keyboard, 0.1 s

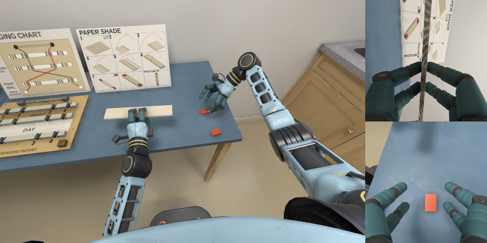R 109 469 441, -62 77 -17, -26 1 97, 57, tips 19 -37 131, 19 37 131, -19 37 131, -19 -36 131. L -168 424 359, -13 0 99, -6 -100 -1, 0, tips 19 6 126, 19 -10 126, -19 -12 127, -19 3 126. Base. Camera 1406, 0 81 59, 100 0 0

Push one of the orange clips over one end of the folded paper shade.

B 2 -4 0.0
